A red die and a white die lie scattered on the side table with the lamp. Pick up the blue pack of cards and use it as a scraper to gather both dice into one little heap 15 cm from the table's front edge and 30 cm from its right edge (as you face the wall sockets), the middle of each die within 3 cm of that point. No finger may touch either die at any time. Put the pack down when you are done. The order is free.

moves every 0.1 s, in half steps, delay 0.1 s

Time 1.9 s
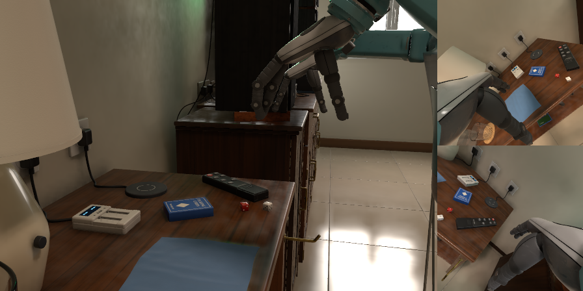C513 R549534504500600500403500524096t515488623i521606624m504606625e585495570 L532521402500600500597500476096t515512623i521394624m504394625e588512344

hold
L491506509500498500500
L479516521500492500500
L462530536500486500500
L444542555500480500500
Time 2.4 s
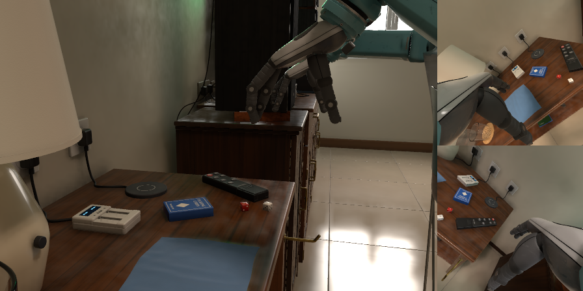C513 R549534504500600500403500524096t515488623i521606624m504606625e585495570 L529523405500600500598500480096t515512623i521394624m504394625e586510344

L433548568500478500500
L431552573500476500500e423542579
L433552572501476502500e436532575
L432552570499476503500
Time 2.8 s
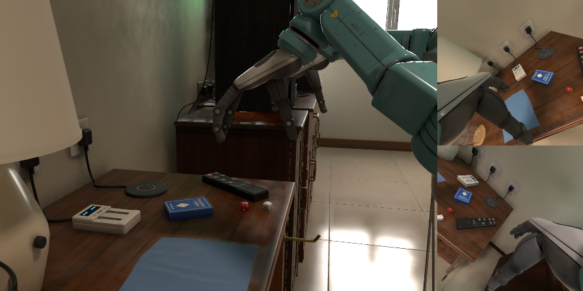C513 R549534504500600500403500524096t515488623i521606624m504606625e585495570 L515533419501600500600499496096t515512623i521394624m504394625e570520358

L431556569500476500500
L431556569501476502500
L433558568501476502500
L434560567501476502500
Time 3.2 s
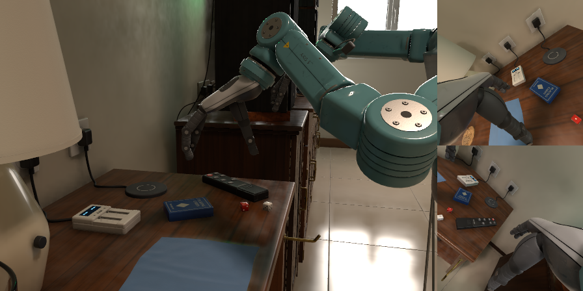C513 R549534504500600500403500524096t515488623i521606624m504606625e585495570 L498546435501600500599500516096t515512623i521394624m504394625e556528381

L437566563500478500500
L442572559501478502500
L455570546501484502500
L473560526501490502500
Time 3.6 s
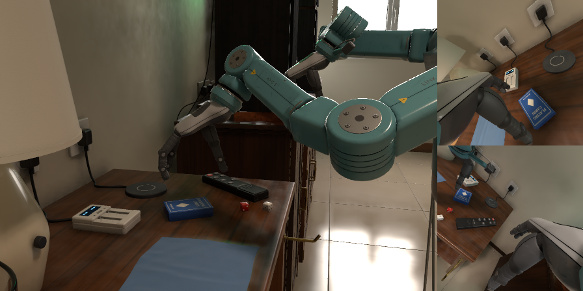C513 R549534505500600500403500524096t515488623i521606624m504606625e585495570 L486560447500600500595500530096t515512623i521394624m504394625e552531398

L487542511
hold
L500506500
hold
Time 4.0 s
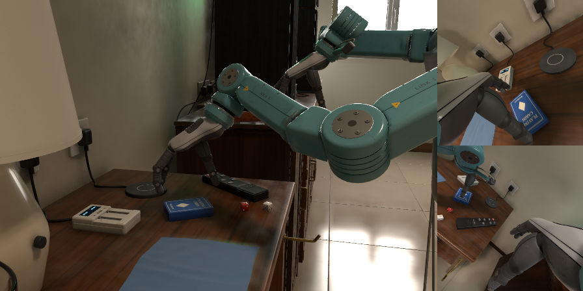C513 R549534504500600500403500524096t515488623i521606624m504606625e585495570 L485565449500600500595500532096t515512623i521394624m504394625e553533400

hold
hold
L498516501
L496532502e503504501
L499546503
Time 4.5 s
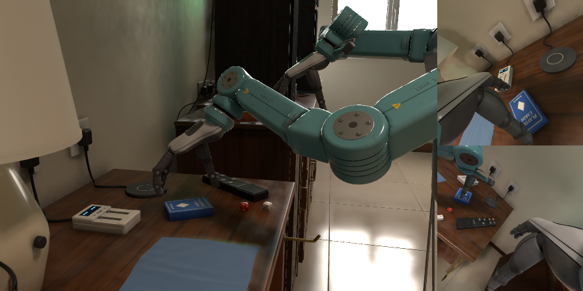C513 R549534504500600500403500524096t515488623i521606624m504606625e585495570 L484567449500600500595500532096t515512623i521394624m504394625e553534400

L498548501
L500542500
L500530500
L500516500
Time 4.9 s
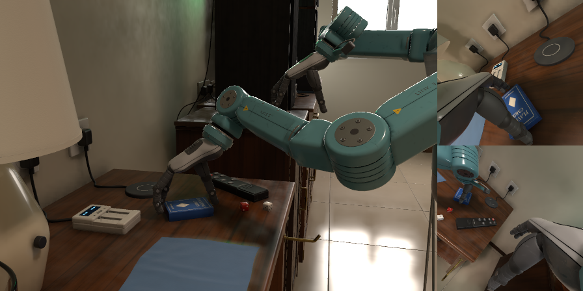C513 R549534504500600500403500524096t515488623i521606624m504606625e585495570 L484576449500600500595500532096t515512623i521394624m504394625e555536401

L500504500
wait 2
Lt500496501i500505501m500505500
hold
Lt500496501i500505501m500505500
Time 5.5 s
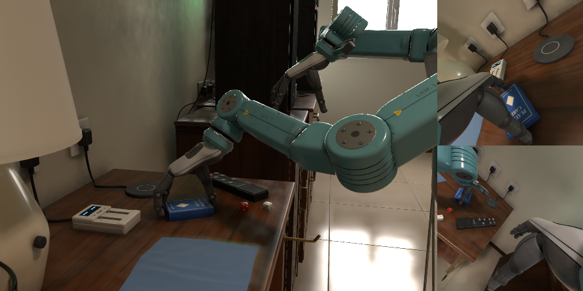C513 R549534504500600500403500524096t515488623i521606624m504606625e585495570 L484577449500600500595500532096t515509624i521399625m504398625e555537401

Lt500493500i500506500m500505500
Lm500505500
Lt499500500i500499500m500505500
Lt500495501i500503501m500501500
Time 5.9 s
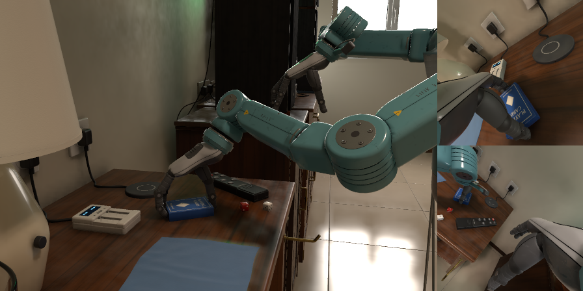C513 R549534504500600500403500524096t515488623i521606624m504606625e585495570 L484578449500600500595500532090t515507624i521401625m504402625e555537401

Lt500485502i500509501m500503500
Lt501476502i500514501m500506500
Lt501475502i499515502m500508501
Li499516501m500509500
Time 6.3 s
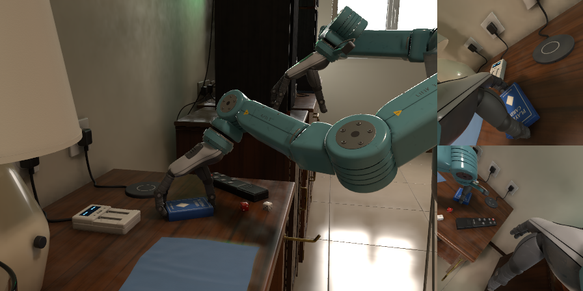C513 R549534504500600500403500524096t515488623i521606624m504606625e585495570 L484578449500600500595500532087t515504624i521402625m504402625e555537401

hold
L500490500i500517502
L500470500
L512456501504510500500
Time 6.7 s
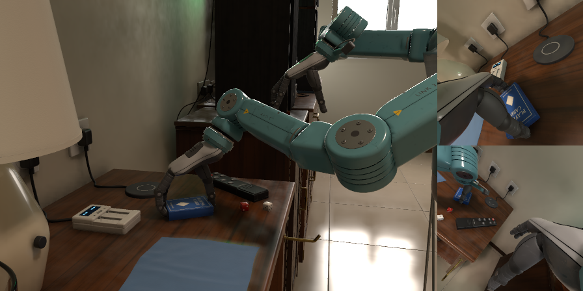C513 R549534504500600500403500524096t515488623i521606624m504606625e585495570 L484576449500600500595500532087t515504624i521403625m504402625e555537401

L535452503510526502500
L558464505517544503500
L574478507523556502500e536508405
L581490508528562498500
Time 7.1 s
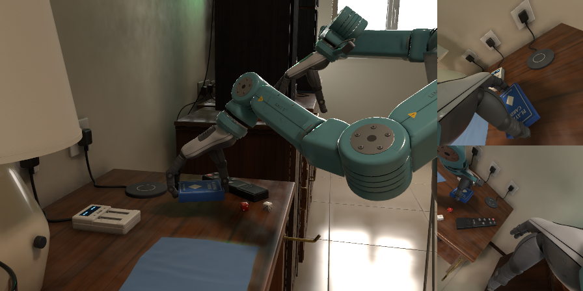C513 R549534504500600500403500524096t515488623i521606624m504606625e585495570 L493568450499600509600500509087t515504624i521403625m504402625e557537391

L583494507529564495500
L584496509528564493500
L582496509526566490500
L580496510524566486500
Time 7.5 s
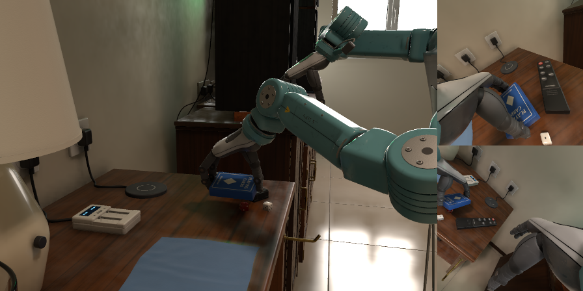C513 R549534504500600500403500524096t515488623i521606624m504606625e585495570 L511566453510596526593500464087t515504624i521403625m504402625e567537373

L579494511525564483500
L577494512522562481500
L575496513519562480500
L566496513517556481500
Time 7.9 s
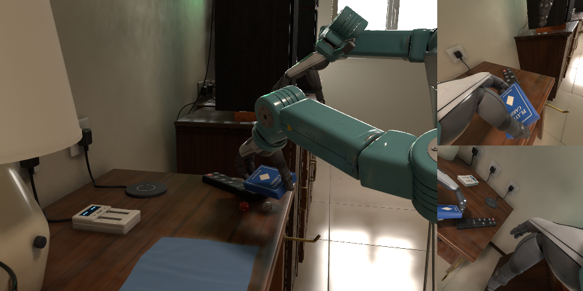C513 R549534504500600500403500524096t515488623i521606624m504606625e585495570 L530565456538587530563500422087t515504624i521403625m504402625e571536367

L550496512512542483500
L530496508506526488500
L513498505502512495500
hold
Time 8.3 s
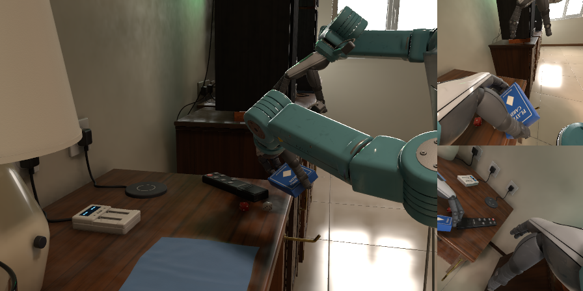C513 R549534504500600500403500524096t515488623i521606624m504606625e585495570 L538564457551582525544500410087t515504624i521403625m504402625e569537370

hold
L500520500
L499536498
L496538495
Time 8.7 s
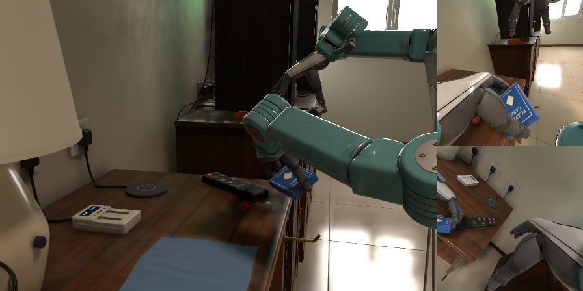C513 R549534504500600500403500524096t515488623i521606624m504606625e585495570 L538567457551582525544500410087t515504624i521403625m504402625e570538370

L488528494
L477516489
L465506483
L458500478500498500500
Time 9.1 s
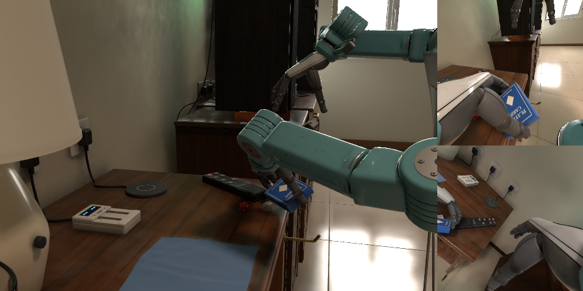C513 R549534504500600500403500524096t515488623i521606624m504606625e585495570 L535572455551582525544500410087t515504624i521403625m504402625e570540371

L458498478500496500500
L458498478
L458500478500496500500
L458500478500496500500
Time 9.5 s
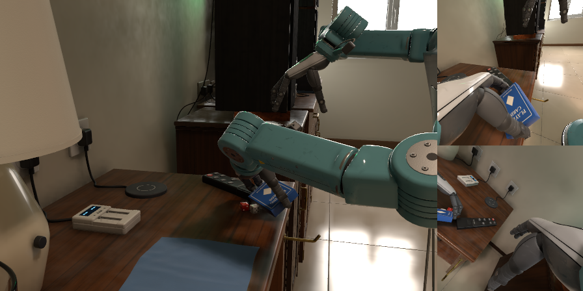C513 R549534504500600500403500524096t515488623i521606624m504606625e585495570 L525572450551582527547500412087t515504624i521403625m504402625e567538373

L458500478498496501500
L458498478498494501500
L458498478500492500500
L459500475500492500500
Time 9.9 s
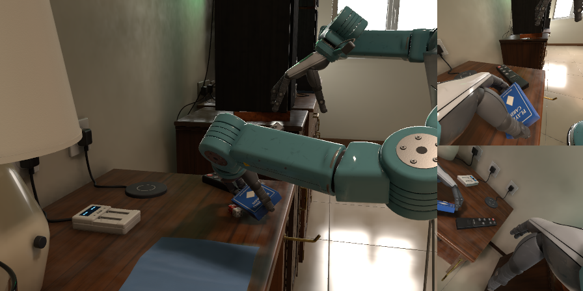C513 R549534504500600500403500524096t515488623i521606624m504606625e585495570 L517572446550582528550500413087t515504624i521403625m504402625e565537375

L459500475501492502500
L459500475500488500500
L462498476498486501500
L468500480498484501500
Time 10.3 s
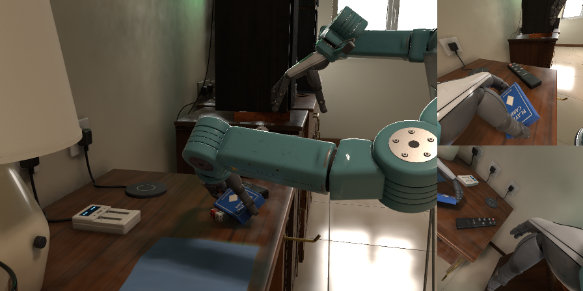C513 R549534504500600500403500524096t515488623i521606624m504606625e585495570 L507572440547582533557500418087t515504624i521403625m504402625e562535377

L474500483500484500500
L485500492500490500500
hold
L500498500
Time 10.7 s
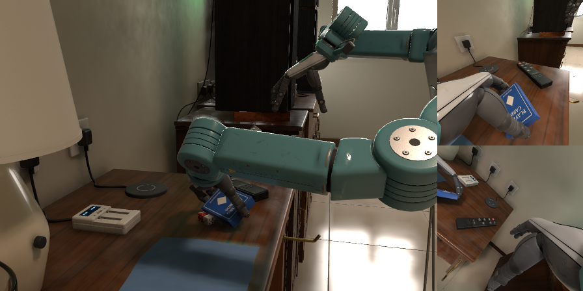C513 R549534504500600500403500524096t515488623i521606624m504606625e585495570 L504572438545582536563500422087t515504624i521403625m504402625e563535376

hold
L502500499499500503500
L508500507492500511500
L518500514483500519500e515492471
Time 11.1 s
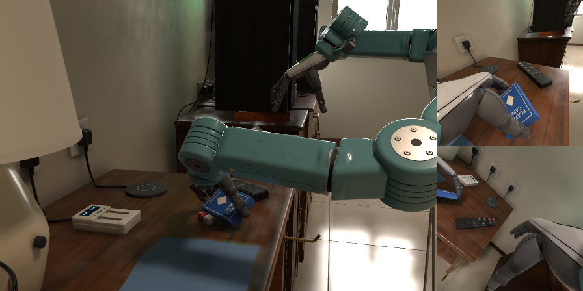C513 R549534504500600500403500524096t515488623i521606624m504606625e585495570 L504572438543583535563500422087t515504624i521403625m504402625e563535376

L526504521474500533500
L529508524465500543500
L530510526463500547500
L527512525466502545500
